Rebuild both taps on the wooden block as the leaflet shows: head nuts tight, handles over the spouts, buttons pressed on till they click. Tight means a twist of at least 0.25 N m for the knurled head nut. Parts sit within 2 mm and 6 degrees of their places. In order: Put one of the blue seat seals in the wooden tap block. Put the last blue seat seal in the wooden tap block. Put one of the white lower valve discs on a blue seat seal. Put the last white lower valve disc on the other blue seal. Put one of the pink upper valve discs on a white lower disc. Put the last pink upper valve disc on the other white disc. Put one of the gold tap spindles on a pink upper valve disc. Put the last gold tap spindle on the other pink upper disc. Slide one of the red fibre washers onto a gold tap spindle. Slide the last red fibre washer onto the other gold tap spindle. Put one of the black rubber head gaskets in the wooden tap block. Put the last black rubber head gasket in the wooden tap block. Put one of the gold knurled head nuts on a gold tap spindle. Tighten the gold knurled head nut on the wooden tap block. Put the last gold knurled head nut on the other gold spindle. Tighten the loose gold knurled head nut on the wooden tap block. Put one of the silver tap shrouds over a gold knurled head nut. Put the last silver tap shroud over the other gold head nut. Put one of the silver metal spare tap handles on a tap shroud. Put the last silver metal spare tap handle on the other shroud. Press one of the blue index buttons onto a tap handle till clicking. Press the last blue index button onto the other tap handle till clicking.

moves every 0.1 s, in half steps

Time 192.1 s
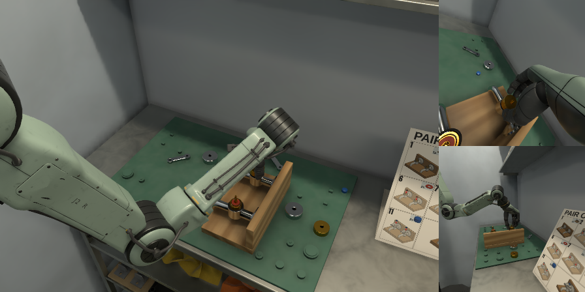C540 R519677437500600500485500599041t519526648i530586650m509586649r487548579e458645362

R501500498499414502500
R500498500499410502500
R500498500500422503500t500503500i500497500m500497500
R500498500500446503500t500505500i500495500m500496500
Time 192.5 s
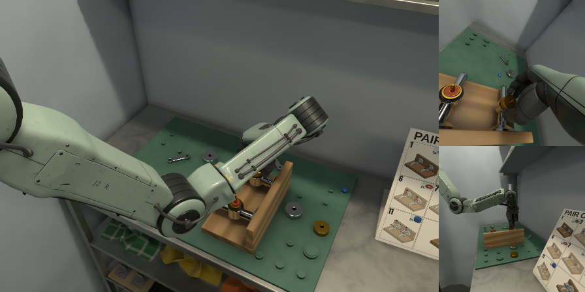C540 R520677437500600500431500572038t519527649i530584650m509584649r487548579e473636371

R500498500499468502500i500495500m500496500
Rt500502500i500499500m499500500
R499500502499506502500t500511498i500497499m499497499r500501498
R499500502500522500500t501519495i499493498m500493497r500500496
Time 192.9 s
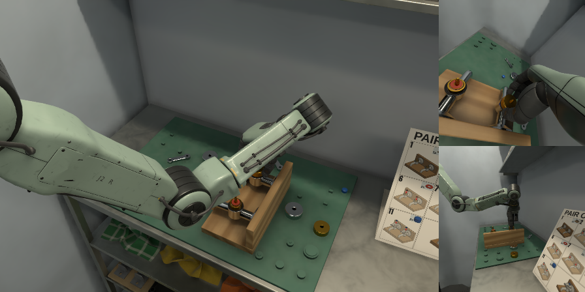C540 R520677437499600500428500569033t520529649i531581650m508582649r487549578e476633373

R500500500500544500500t501520495i499493498
R499500502500572500500t502520495i499491498m500492498r500500497
R499498502500586500500t502518496i499492498r500500497
R499498502500588500500t502517496r500500497
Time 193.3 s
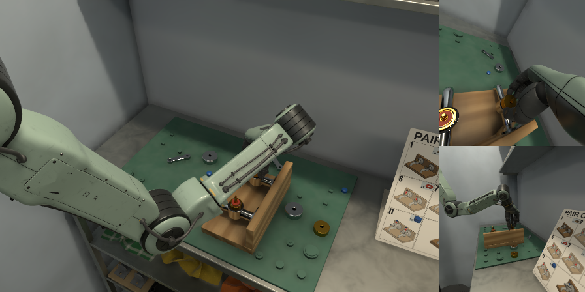C540 R520677437499600499474500597032t519530648i531580649m508581649r487548574e466641365

R499500502501586498500t502516496i499493498m500493498r500501497
R499500502501580498500t502515497i499494499m500494498r500501497
R499498502501576498500t502514497i499495499r500501497
R499498502498574499500t502513497r500501497
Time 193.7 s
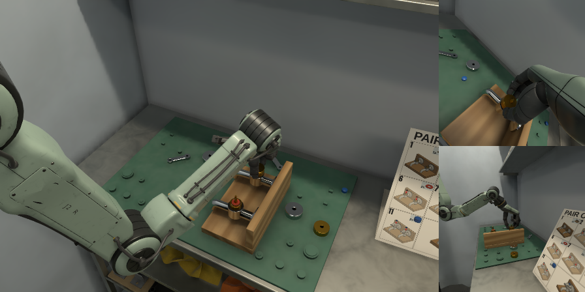C540 R520677437499600500534500594032t519530649i531580650m508582649r487550570e451648358

R499500502498570499500t502512497m500495498
R499500502500568497500i499496499r500501498
R497500500500568497500t502512498r500502499
R498500499501566498500i500495499
